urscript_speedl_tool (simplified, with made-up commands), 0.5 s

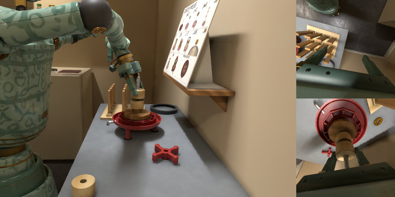R -33 184 846, 41 90 -16, 38 0 93, 55. L -219 86 1261, 0 100 0, -10 0 100, 110. Base. Camera 362, 1 24 97, 100 -4 0

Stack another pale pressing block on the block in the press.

right: speedl(in_tool([0.008, 0.001, 0.016, -0.01, 0.00, 0.01]), a=5)
right: rq_move(151)
left: speedl(in_tool([0.000, 0.000, 0.000, 0.00, 0.00, 0.00]), a=5)
left: rq_move(0)
set_base([0.000, 0.000, 0.000])
